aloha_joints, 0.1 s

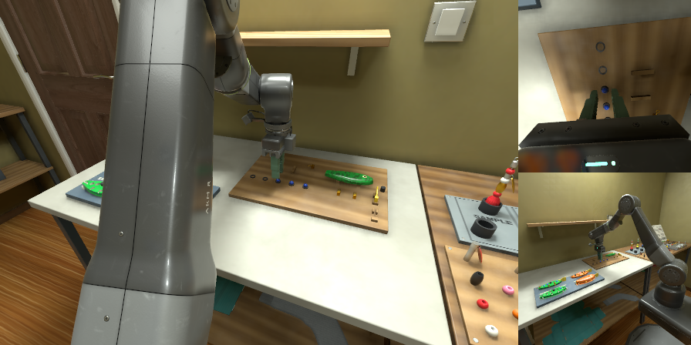R joints -13 45 68 0 67 -76, 643 71 48, 0 0 -100, 100 -1 0, 24. Torso joints 338. Base. Camera 67 -121 421, 78 34 -53, 38 -93 -3
[-0.233, 0.784, 1.184, -0.003, 1.168, -1.322, 0.21, 0.338, 0.000, 0.000, 0.000]

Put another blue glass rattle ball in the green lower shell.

[-0.232, 0.791, 1.188, -0.003, 1.158, -1.323, 0.21, 0.338, 0.000, 0.000, 0.000]
